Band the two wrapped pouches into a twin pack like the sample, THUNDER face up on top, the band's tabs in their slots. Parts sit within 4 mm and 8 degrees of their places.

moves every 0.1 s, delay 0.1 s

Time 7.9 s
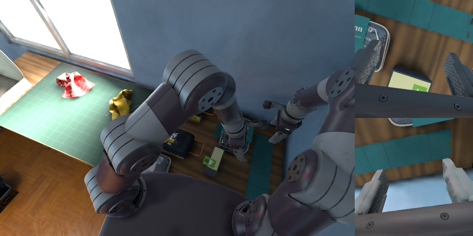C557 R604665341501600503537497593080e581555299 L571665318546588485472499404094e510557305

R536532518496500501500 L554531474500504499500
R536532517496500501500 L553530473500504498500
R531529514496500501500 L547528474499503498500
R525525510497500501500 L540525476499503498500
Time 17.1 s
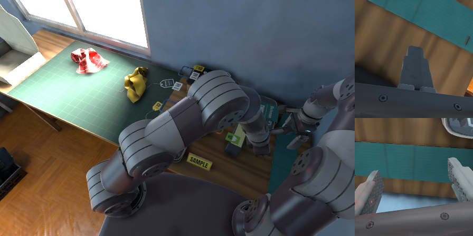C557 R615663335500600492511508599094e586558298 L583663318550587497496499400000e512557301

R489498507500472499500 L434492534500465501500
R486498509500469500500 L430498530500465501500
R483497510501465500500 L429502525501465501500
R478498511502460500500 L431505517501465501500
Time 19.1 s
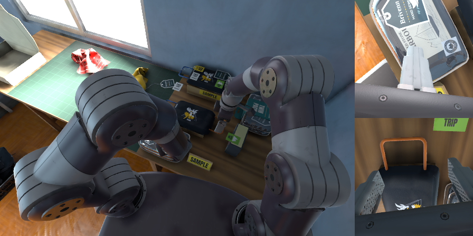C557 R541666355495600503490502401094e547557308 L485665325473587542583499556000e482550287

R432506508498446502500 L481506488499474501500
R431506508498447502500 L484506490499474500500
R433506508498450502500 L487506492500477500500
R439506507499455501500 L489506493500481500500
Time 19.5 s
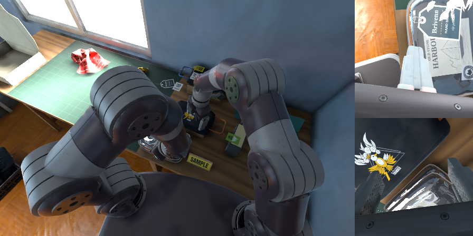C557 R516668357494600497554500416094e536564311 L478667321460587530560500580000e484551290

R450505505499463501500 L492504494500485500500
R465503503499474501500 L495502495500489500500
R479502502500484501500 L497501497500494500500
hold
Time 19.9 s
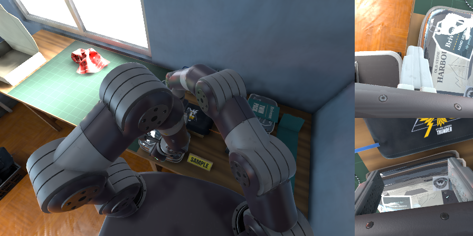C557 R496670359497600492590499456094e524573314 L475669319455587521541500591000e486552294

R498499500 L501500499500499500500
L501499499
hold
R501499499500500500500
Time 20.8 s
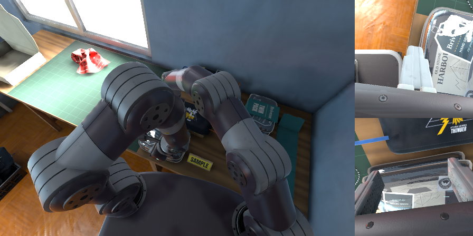C557 R493671360497600492592500461094e522575314 L475669319454587519538500592000e486553294

hold
Re500499500 Le495502496
Re500498500 Le490505492
Re500498500 Le487506489
R500501499e500498500 L501501499e490508491
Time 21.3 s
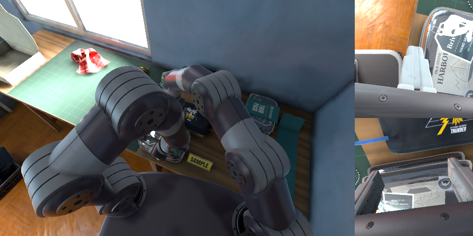C557 R493670360497600492592500461094e522574314 L475669318454587519538500592000e484553292

R499508497 L502511498500501500500e503511501
R498516495 L502520498e516514512
R499523495500501501500e497506501 L502527499500501501500e520519515
R500526496 L503527501500501500500
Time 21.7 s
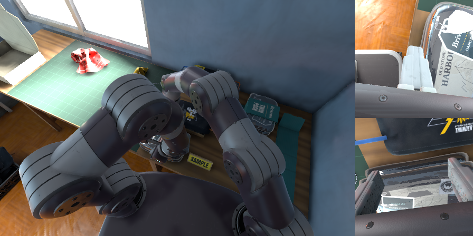C557 R492676359497600492592500461094e521576316 L475676318454586520539500592000e487560294

R499524497 L502525501
R498519496 L502518503
R497509495 L503510505
R498503493 L505503508
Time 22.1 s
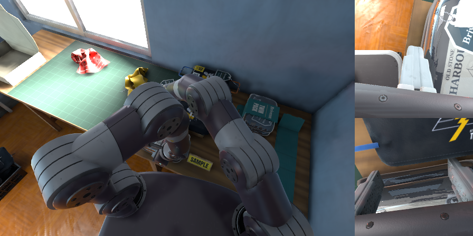C557 R492685358496600492592500460094e520581317 L476684320454587520540500592000e491566297

R498499492e499497498 L505500508e498503502
R498498490 L506497509e496501500
R498493491 L505491508e495495498
R499485492e499493498 L505483506e493487496
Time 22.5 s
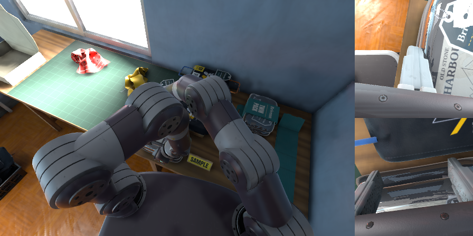C557 R491684356497600494592501460094e519579316 L477684322453586519540502592000e490567298

R499476494 L504475504
R502472494499501500500 L504470503502501499500
R509472493499506500500e503487495 L507471504501506499500e494476492
R517477491498511500500 L510476504501510500500e499478494
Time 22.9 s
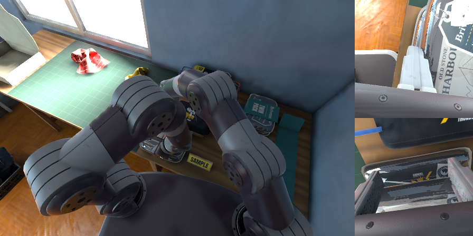C557 R492675355497600494592500460094e520574314 L478675323454587520541501591000e487561296

R522482491499513501500e517481491 L512481505501513500500e500483494
R523486491499513501500e515483491 L512485505501513500500
R518490491499511500500e513489494 L510490503501511499500
R512491493499508500500e509490496 L507491502501508499500
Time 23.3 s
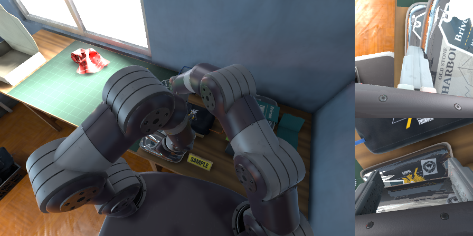C557 R500668353495600494583501444094e526566310 L481668324458587527556501583000e486554293

R506496495e505496498
R502498497e502499500
Re499501501 L502498501
hold
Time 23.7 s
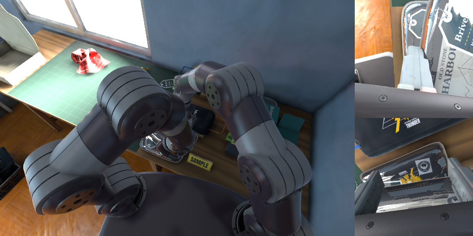C557 R503667353495600494580501440094e528564309 L482667324460587529560501580000e485552292

R501499496499501500500 L502498501501501500500
R506498494499504500500 L505498502501504500500
R513497492499508500500 L508497503501508500500
R521496488499513500500e506496498 L513495504501513500500e503495498
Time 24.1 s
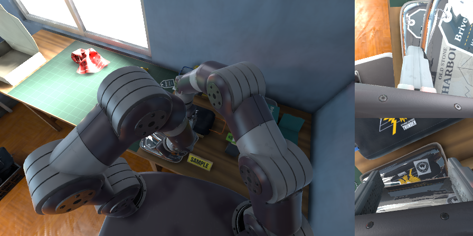C557 R504667352495600494578500437094e529564309 L483667325461587531563501578000e486552291

R528495485499517500500 L516493504501517500500e503493496
R531494483500519501500e511491495 L519493505501520499500e501494495
R532494483500520500500e520486488 L520494506501520499500
R531495482500520500500e519487486 L521494506501521499500e500495497
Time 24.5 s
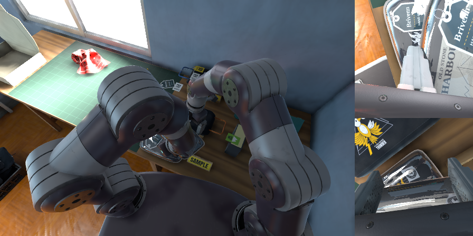C557 R517665347493600496558501418094e537557305 L489665327471587541582501558000e486550290

R530495481499520500500e518488486 L522494506501521500500
R529495481499520500500e517488488 L523495506501521500500
R529496481499520500500e516489488 L524496507501521499500
R528497480499520500500e515489488 L525496507501521499500
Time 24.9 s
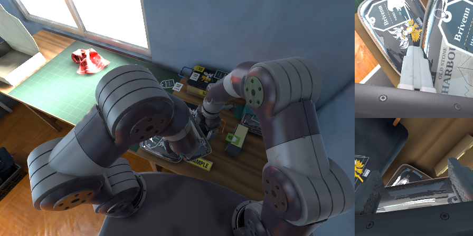C557 R530664340491600498532501405094e545552299 L498664329483586548595501532000e486549288

R527498479499520500500e515490488 L526496506500521499500
R526498479499521500500e514491488 L527496506500521499500
R525498480499520500500e513492488 L528497506501520499500e502499502
R524499480499520500500e513493488 L529498505501521499500e504500503
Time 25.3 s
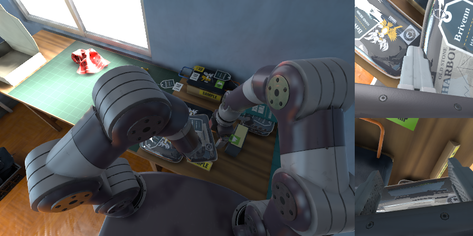C557 R542663333491600501503501400094e551549294 L507663332498587550600501503000e486549289

R523499479499520500500e512493488 L530498505501521499500
R523499479500520500500e512494487 L531498504501521499500
R522499479500520500500e511494487 L531497503500521499500
R521499478499520500500e511495488 L533498503500521499500
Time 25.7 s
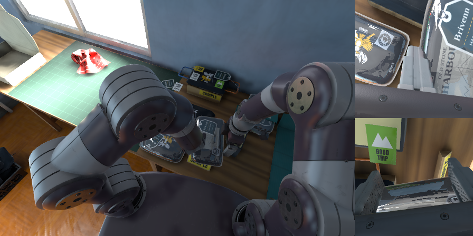C557 R552663325491600503474501403094e556546289 L519663334512587548597501474000e487550290

R521499479499520500500e510494489 L534498502500521499500
R520499479499520500500 L535498501501521499500
R519499480500520500500 L535497500500521499500
R518499480500520500500 L536497499500521499500
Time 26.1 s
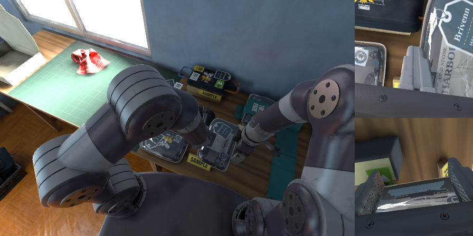C557 R560663318492600505451500413094e559544285 L530663335523587544587501451000e489552291

R518499480500520500500 L537497499500521499500
R518499480499520500500 L538498497500521499500
R518499481499520500500 L539498496500521499500
R517499481500520500500 L540497495500521499500
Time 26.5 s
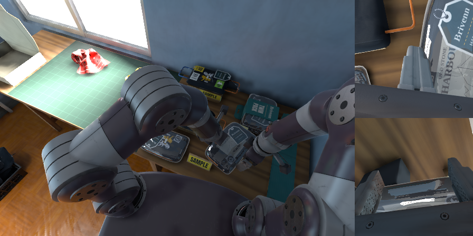C557 R568664310494600506428500431094e563543280 L545663334535587535569501428000e493554294

R516499481500520500500 L540497493499521499500
R516499482500520500500 L540497492499521499500
R516499482500520500500 L541497490500521499500
R516499483500520499500 L541498489500520499500
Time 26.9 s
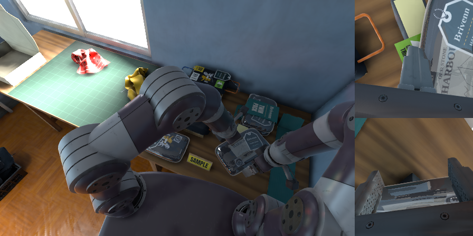C557 R576664301496600508409500457094e566542274 L563663332544587521542501409000e501558298

R517499483500520499500 L542498487500521499500
R517499483500520500500 L542498486499521499500
R517499484500520500500 L542498485499521500500
R517501484500520500500 L542500483500521500500
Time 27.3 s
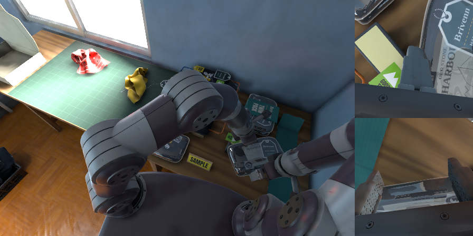C557 R584664294498600509401500485094e569541270 L580663327547588507515500401000e509563300

R517504484500520500500 L542503482500521500500
R517507485500520499500 L543506480499521499500
R517511485500520499500 L542510478499521499500
R518514485500520500500 L542514476500521499500
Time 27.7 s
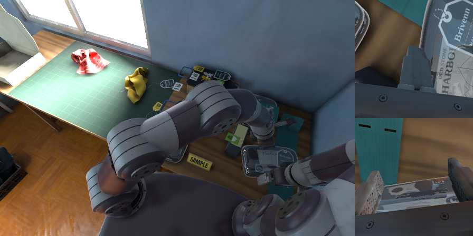C557 R591667287501600509401500514094e574544268 L597666320547588493486500401000e520572302

R519517485500520500500 L541517475500520500500
R520522484500518499500 L540522474500518500500
R520527484500515499500 L536528474499515500500
R519532485500509499500 L528534478499509499500
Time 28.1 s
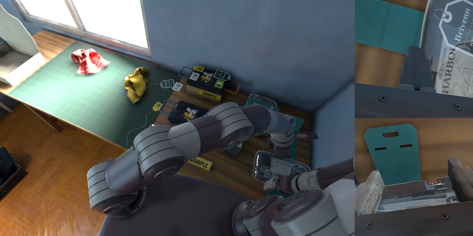C557 R599677280503600508408499539094e581552267 L613676311542589482461500408000e531591301

R517534487 L519535483
R512531492 L511531488
R507523496 L505523493500501499500
R503511499 L501512496
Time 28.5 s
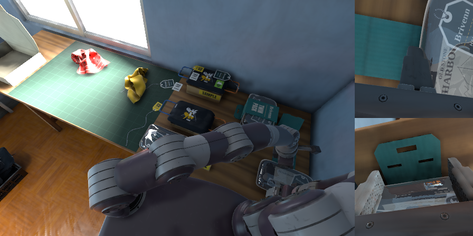C557 R604690277503600508409499541094e585565265 L619689307542589481458500409000e535606299

L499504497
hold
hold
R502502502501499500500 L499503498499499500500
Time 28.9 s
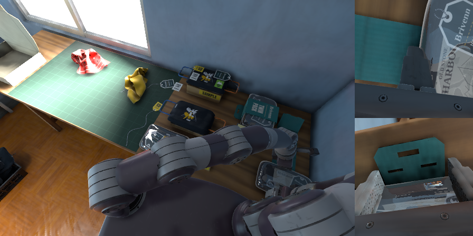C557 R604690276503600508409500542094e586566265 L620690307543588481458501409000e536608299

R504505502501498500500 L500507499
R503506502 L499508498
R501505501 L499506499500500500500
R499503497 L500503501
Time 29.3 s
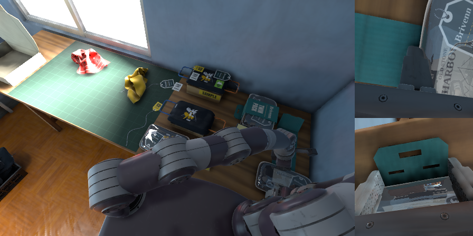C557 R605693277503600508408499540094e586569265 L620693307543588481460500409000e536611299

R497500493 L502501505
R495498491 L503497509
R495497491 L502498509
R496498494 L501498506
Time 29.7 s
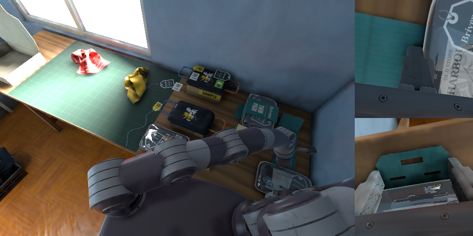C557 R604693274503600509408500540094e584569262 L621693310543588481459500409000e536615301

hold
hold
hold
hold
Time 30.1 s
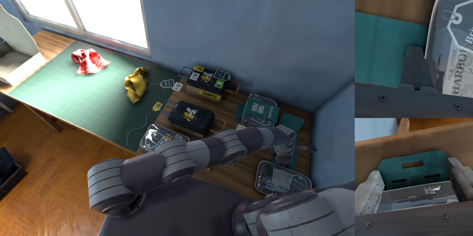C557 R604693273503600508408500540094e583569262 L622693311543588481459500409000e536616301

hold
L498498499
hold
hold
L498499500
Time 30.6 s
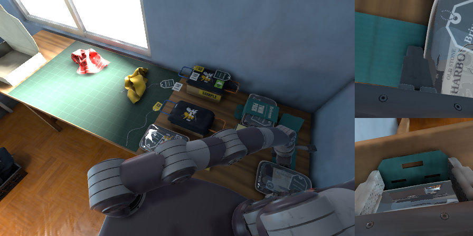C557 R604693273503600508408500540094e583569262 L622693311543588481459500409000e536616301

hold
R499498500 L498497500
R499489499 L499488499
R498477500 L498477500
R492462505500500499500 L490462504
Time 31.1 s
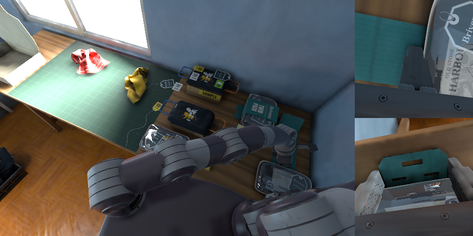C557 R604689273503600508408500540094e583565262 L621689311543588481459500409000e536611301

R484454511499499499500 L480453510500498500500
R477455518499493500500e488455512 L465453519500492500500e492464503
R473462523500485500500 L451460527499485500500
R473471525500478501500 L440469530499478499500
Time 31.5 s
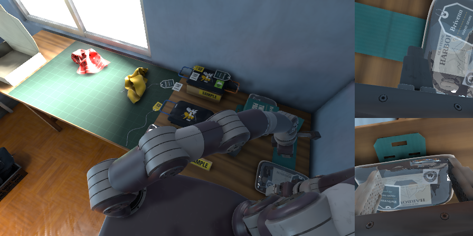C557 R595671280504600508405501531094e576547265 L609671318545588485469500405000e525590302

R474476525500473501500 L434474530500473499500
R475483526500471501500 L432483528500471500500
R475488528501469501500 L431489526500469501500
R474493529501468501500 L429495523500468501500
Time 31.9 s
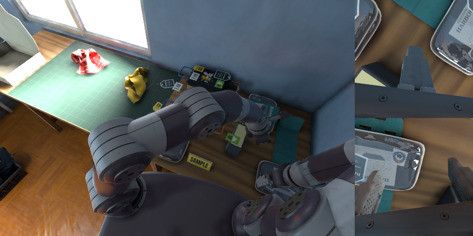C557 R585664290500600508400501491094e570541270 L583663330549587505509500400000e507570301

R473495531501467501500 L427498520500467500500
R471497533500466501500 L425500516500466500500
R469498534501465500500 L424501512500465500500
R466499536501463500500 L422502508500463501500e475476489
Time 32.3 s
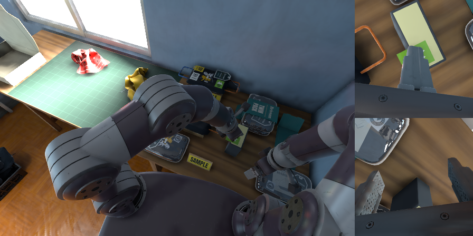C557 R574663303497600507415501447094e565542276 L554662337543586526554499416000e492559296

R464499538501461501500 L421502504500461501500e475481486
R461498541500459501500e492505512 L416503498500457502500e479482486
R456498544500457501500e489507508 L417502492500455501500e487481489
R451499545500456501500 L426501487500455501500e499482495
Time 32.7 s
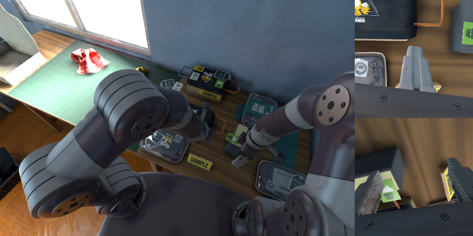C557 R560663317493600504451500413094e560543282 L526662337526586544587499451000e484553291

R448500546500454501500 L430502484500453501500
R446501546501454501500 L438503483500454502500
R443503544501455501500 L443505480499454502500
R441504542501457502500 L451506479499455501500
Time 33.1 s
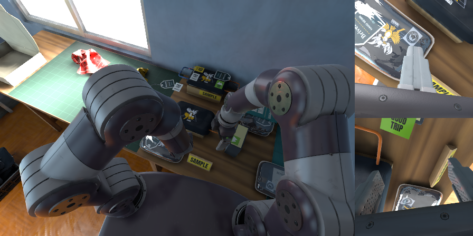C557 R539664336493600499514500401094e550551294 L499664331494586550599499513000e482549288

R439508539500458502500 L458508480500457501500
R438510535500459501500 L465510482500459501500
R438512531501461501500 L471512484499461501500
R441512526501465501500 L476513486499464500500
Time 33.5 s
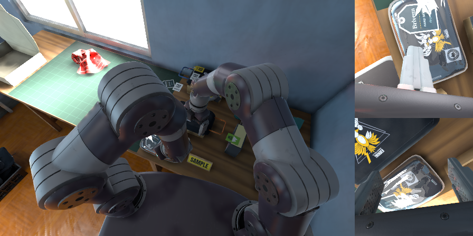C557 R511668352495600493571499430094e533565308 L481668322465586535570500571000e488550292

R448512520501470501500 L482512488500469500500e506511515
R459509513501477501500e484519506 L487509491500477500500e501510509
R472506508501484502500 L492505494500485500500e499507507
R485502504500492501500 L497502496500492500500e500503505
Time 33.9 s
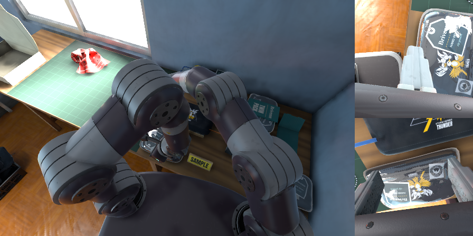C557 R495671357497600492590500456094e525573312 L476671319455587522543500590000e490553295

R495502501
hold
hold
L500499499
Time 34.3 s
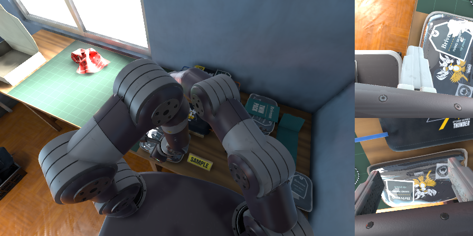C557 R492671358497600492592500460094e522575313 L475671319454587520539500592000e490553297

hold
R501499500
R502499500 L502500499
R502499499
L501499499
hold
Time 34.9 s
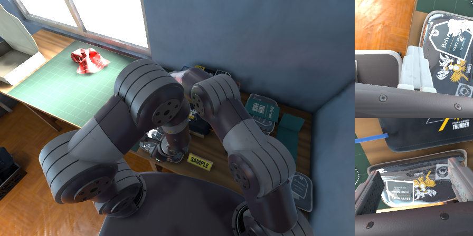C557 R492671359497600492592500460094e522575313 L475671319454587520539500592000e490553297

hold
Le498501499
hold
hold
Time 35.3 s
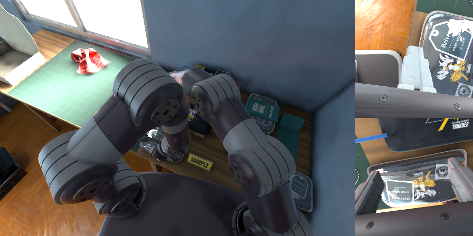C557 R492671359497600492592500460094e522575313 L475671319454587520540500592000e490553296

hold
R500501499 L500501499
R500509498500499500500 L501509498498502501500
R499518497 L503518497497505501500
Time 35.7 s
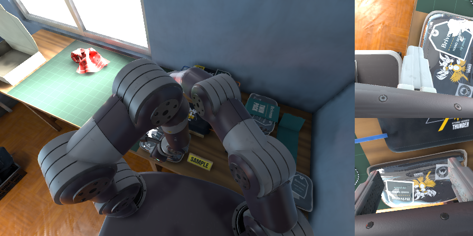C557 R492671359497600492592500460094e522575313 L475671319454587520540500592000e490553297

R499528497 L504528496496507502500
R499534497 L505534496496507502500
R499533497501499501500 L503533498498505501500
R500499499500500500500 L501499499500500500500
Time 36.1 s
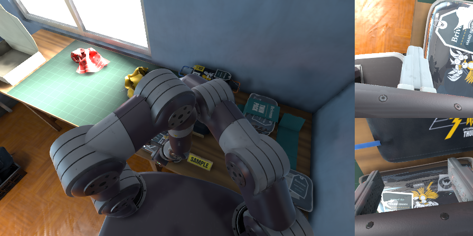C557 R492680358497600492592500461094e521581314 L476679317453586519546505589000e495561300

hold
R500500499
hold
hold
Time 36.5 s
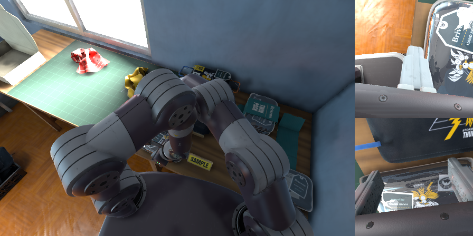C557 R492680358497600491592499460094e521581315 L476680317453586519545506589000e496561300

R499499497 L501499499500499496500
L502500500499499493500
R499499498501500500500e500499500 L500501499497498490500e477493499
L501501500496498487500
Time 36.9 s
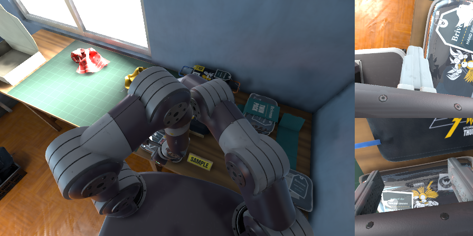C557 R492680358497600491592499460094e521581315 L476680318460590516544504590000e491559300

R499499498 L500500500496497485500
L501500500496497485500
R499500498 L501501499496497486500
R500502498501499501500 L501503500496497487500
